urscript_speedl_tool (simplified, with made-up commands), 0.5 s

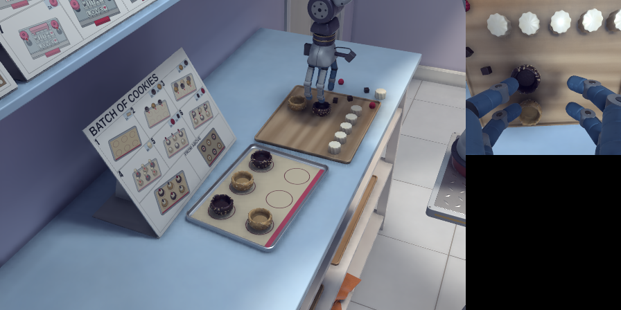R 214 781 1326, -1 100 -1, -47 -1 -88, 57, tips 18 -37 146, 18 36 146, -18 37 146, -18 -37 146. Camera 1743, -3 60 80, 100 5 0

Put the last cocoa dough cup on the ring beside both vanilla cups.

speedl(in_tool([-0.002, -0.052, 0.031, 0.00, 0.00, 0.00]), a=5)
rq_move(138)
set_thumb([0.000, 0.000, 0.000])
set_index([0.000, 0.000, 0.000])
set_middle([0.000, 0.000, 0.000])
set_ring([0.000, 0.000, 0.000])
